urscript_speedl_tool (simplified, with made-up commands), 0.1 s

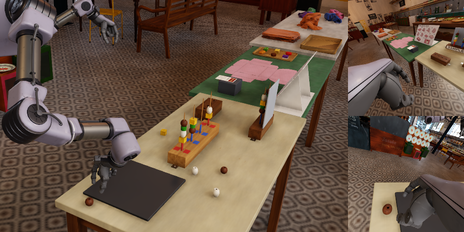R -209 793 1098, -21 97 -12, -44 2 90, 27, tips 15 17 124, 23 76 126, 5 43 74, -11 40 66, -27 38 59. L -287 524 1942, 23 93 -30, -70 -6 -71, 18, tips 15 -24 124, 22 -69 126, 5 -44 74, -11 -40 66, -27 -38 59. Base. Camera 857, 2 43 90, 100 -6 0

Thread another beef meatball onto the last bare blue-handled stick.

right: speedl(in_tool([0.037, -0.016, 0.034, 0.02, 0.03, -0.12]), a=5)
right: rq_move(184)
right: set_thumb([0.000, 0.000, 0.000])
right: set_index([0.000, 0.000, 0.000])
right: set_middle([0.000, 0.000, 0.000])
right: set_ring([0.000, 0.000, 0.000])
right: set_little([0.000, 0.000, 0.000])
left: speedl(in_tool([0.000, 0.000, 0.000, 0.00, 0.00, 0.00]), a=5)
left: rq_move(208)
left: set_thumb([0.000, 0.000, 0.000])
left: set_index([0.000, 0.000, 0.000])
left: set_middle([0.000, 0.000, 0.000])
left: set_ring([0.000, 0.000, 0.000])
left: set_little([0.000, 0.000, 0.000])
set_base([0.000, 0.000, 0.00])
